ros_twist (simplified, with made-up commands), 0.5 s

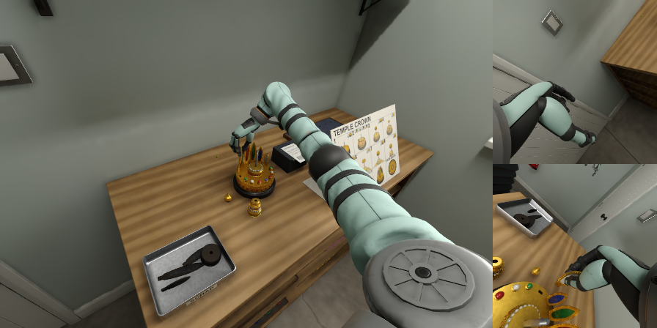R 578 -380 178, 2 8 -100, 21 97 8, 0, tips 13 34 105, 20 45 106, 6 46 105. L 437 325 339, 0 0 -100, -99 17 0, 46, tips 13 1 104, 13 -80 105, 5 -37 62. Base. Head -35 35. Camera 114 -51 592, 61 -47 -63, -57 -82 5

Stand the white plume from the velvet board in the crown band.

right_twist: {linear: {x: 0.000, y: 0.002, z: -0.078}, angular: {x: 0.01, y: 0.00, z: 0.02}}
right_gripper: {position: 0.000}
right_thumb: {thumb_x: 0.000, thumb_y: 0.000, thumb_z: 0.000}
right_index: {index_x: 0.000, index_y: 0.000, index_z: 0.000}
right_middle: {middle_x: 0.000, middle_y: 0.000, middle_z: 0.000}
left_twist: {linear: {x: 0.000, y: 0.000, z: 0.000}, angular: {x: 0.00, y: 0.00, z: 0.00}}
left_gripper: {position: 0.047}
left_thumb: {thumb_x: 0.000, thumb_y: 0.000, thumb_z: 0.000}
left_index: {index_x: 0.000, index_y: 0.000, index_z: 0.000}
left_middle: {middle_x: 0.000, middle_y: 0.000, middle_z: 0.000}
cmd_vel: {linear: {x: 0.000, y: 0.000}, angular: {z: 0.000}}
head: {pan: 0.00, tilt: 0.00}
